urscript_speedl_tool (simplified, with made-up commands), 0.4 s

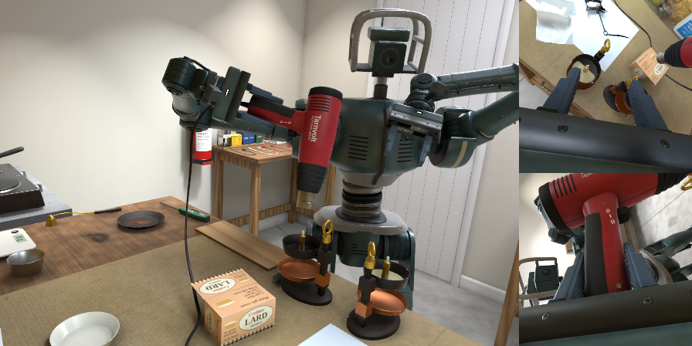R 33 80 825, 95 32 6, -30 93 -22, 44. L 320 155 805, -38 66 -65, -92 -21 32, 60. Base. Camera 1394, 1 25 97, 100 -5 0

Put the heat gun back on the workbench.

right: speedl(in_tool([-0.111, 0.148, -0.040, -0.66, -0.20, -0.34]), a=5)
right: rq_move(176)
left: speedl(in_tool([0.000, 0.000, 0.000, 0.00, 0.00, 0.00]), a=5)
left: rq_move(116)
set_base([0.000, 0.000, 0.000])
